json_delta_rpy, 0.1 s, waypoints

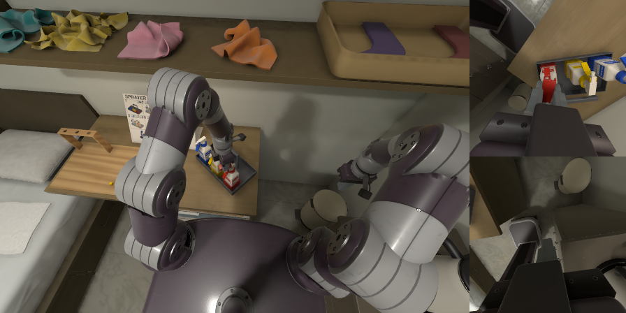R 334 -362 292, 1 0 -100, 1 -100 0, 0. L 397 96 250, -1 1 -100, 86 51 0, 22. Base. Camera 12 7 916, 55 6 -84, 11 -99 0

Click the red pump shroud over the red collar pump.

{"right": {"position": {"x": 0.0, "y": 0.2, "z": 0.1}, "rotation": {"roll": 0.2, "pitch": 0.0, "yaw": 0.1}}, "left": {"position": {"x": 0.0, "y": 0.3, "z": -1.7}, "rotation": {"roll": -0.4, "pitch": 0.1, "yaw": 16.5}, "grip": 0.00}, "base": {"forward": 0.1, "left": -0.9, "turn_left": 0.0}}
